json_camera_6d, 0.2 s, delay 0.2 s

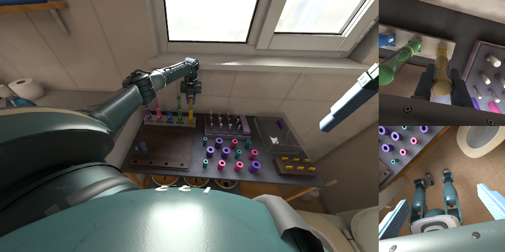R 267 18 173, 0 69 73, 85 39 -36, 110. L 9 -142 745, 0 68 73, 100 5 -5, 25. Base. Head 32 47. Camera 607, 0 -69 -73
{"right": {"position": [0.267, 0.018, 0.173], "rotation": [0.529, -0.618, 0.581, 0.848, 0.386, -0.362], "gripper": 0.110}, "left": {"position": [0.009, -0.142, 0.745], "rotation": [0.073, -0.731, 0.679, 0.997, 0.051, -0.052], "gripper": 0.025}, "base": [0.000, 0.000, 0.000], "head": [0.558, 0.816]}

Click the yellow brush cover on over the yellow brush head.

{"right": {"position": [0.268, 0.016, 0.176], "rotation": [0.529, -0.615, 0.584, 0.848, 0.385, -0.364], "gripper": 0.110}, "left": {"position": [0.008, -0.132, 0.755], "rotation": [0.073, -0.724, 0.685, 0.997, 0.053, -0.049], "gripper": 0.015}, "base": [0.000, 0.000, 0.000], "head": [0.557, 0.816]}
